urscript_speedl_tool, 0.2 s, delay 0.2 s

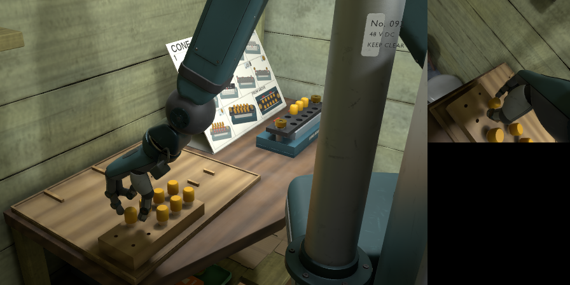R -143 445 627, 0 100 0, -92 0 39, 17, tips 15 24 124, 15 69 126, 6 43 74. Base. Camera 515, 0 44 90, 100 -1 0

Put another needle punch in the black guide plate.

speedl(in_tool([0.000, 0.000, 0.000, 0.00, 0.00, 0.00]), a=5)
rq_move(236)
set_thumb([0.000, 0.008, 0.000])
set_index([0.000, -0.015, 0.001])
set_middle([0.000, 0.000, 0.000])
set_base([0.000, 0.000, 0.00])
